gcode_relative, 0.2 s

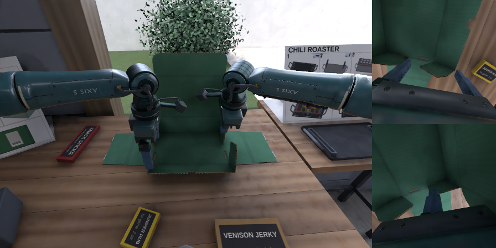R 573 -127 74, 25 0 -97, 97 0 25, 0. L 481 96 76, 1 0 -100, -100 1 -1, 110. Base. Camera 114 0 449, 79 0 -61, 0 -100 0

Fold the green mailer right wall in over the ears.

T1 G91 G1 X0.0 Y0.0 Z0.0 A0.1 B-0.2 C0.0 S0.0
T2 G91 G1 X12.3 Y4.5 Z7.6
